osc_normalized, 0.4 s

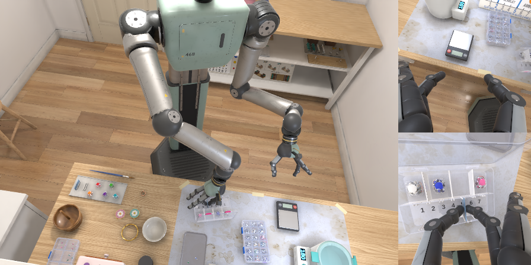R 538 -42 26, 22 -26 -94, -13 -96 23, 0, tips 0 -10 145, 23 88 141, 0 8 147, -23 87 141. L 521 301 147, 59 -11 -80, -17 -98 1, 75, tips 0 48 145, 23 -102 130, 0 -45 146, -23 -102 130. Base. Camera 910 -250 1159, -54 19 -82, 23 97 7

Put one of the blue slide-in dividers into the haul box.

[0.000, 0.000, 0.000, 0.000, 0.000, 0.000, 0.87, 0.000, -0.041, 0.002, 0.000, 0.010, -0.007, 0.000, 0.036, -0.001, 0.000, 0.016, -0.010, 0.000, 0.000, 0.000, 0.000, 0.000, 0.000, -0.19, 0.000, 0.000, 0.000, 0.000, 0.000, 0.000, 0.000, 0.000, 0.000, 0.000, 0.000, 0.000, 0.000, 0.000, 0.000]
